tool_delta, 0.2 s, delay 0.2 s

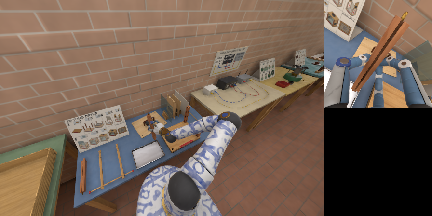R -76 692 563, -53 44 73, 82 4 57, 16, tips 0 -28 146, 8 7 141, -7 7 141. Base. Camera 1617, 0 67 74, 100 0 0

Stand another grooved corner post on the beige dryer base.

R500592491497543496485t500534480i502482496m498480495 B500500500
